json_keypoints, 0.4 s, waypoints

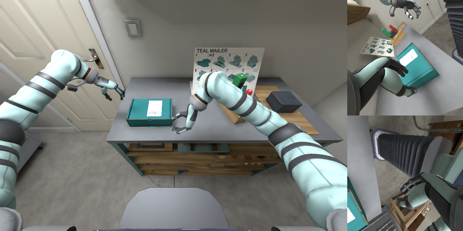R 384 -1 170, 25 78 -57, -87 -8 -49, 17, tips 13 24 104, 18 54 105, 3 55 105. L 535 281 164, 1 0 -100, -19 98 0, 40, tips 12 -13 105, 18 -65 105, 3 -65 106. Base. Head 0 46. Camera 117 1 547, 63 0 -78, 0 -100 0
{"right": {"points": [353.8, -94.1, 238.7, 400.2, 0.9, 179.0, 367.6, -2.1, 160.7], "thumb": [12.5, 24.4, 104.4], "index": [18.0, 54.3, 104.9], "middle": [3.4, 54.6, 105.1]}, "left": {"points": [534.2, 281.5, 284.1, 529.5, 310.3, 164.0, 540.6, 251.8, 164.3], "thumb": [12.3, -13.2, 104.8], "index": [17.7, -65.2, 105.3], "middle": [3.0, -65.5, 105.6]}, "base": [0.0, 0.0, 0.000], "head": [0.001, 0.803]}

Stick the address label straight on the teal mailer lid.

{"right": {"points": [353.6, -100.1, 240.3, 399.5, -5.0, 180.3, 366.5, -8.1, 162.0], "thumb": [12.5, 24.7, 104.4], "index": [18.3, 55.1, 104.9], "middle": [3.3, 55.1, 105.2]}, "left": {"points": [531.6, 291.2, 287.2, 526.0, 320.3, 167.1, 537.0, 261.6, 167.2], "thumb": [12.4, -13.4, 104.8], "index": [18.2, -65.9, 105.3], "middle": [3.3, -65.5, 105.1]}, "base": [0.0, -0.2, 0.000], "head": [0.003, 0.803]}
